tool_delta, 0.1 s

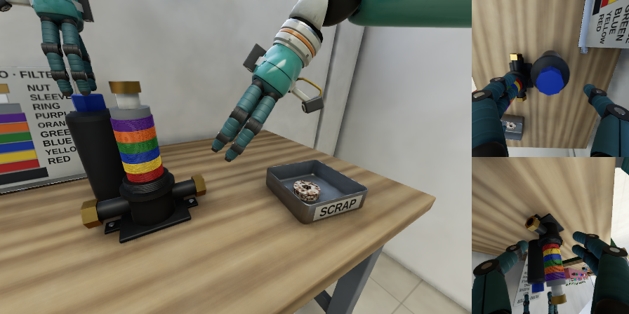R -10 93 277, -57 82 -6, -5 -10 -99, 70, tips 0 -44 146, 12 43 147, -12 43 146. L -285 12 362, 0 100 -1, -45 1 89, 107, tips 0 62 145, 12 -62 147, -12 -61 147. Base. Head -12 24. Camera 253, 0 41 91, 100 0 0

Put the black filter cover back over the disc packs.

R500500500500500500501t500499500i500500500m500500500 L500500529500500486491t500495501i500503500m500503500 B500500500
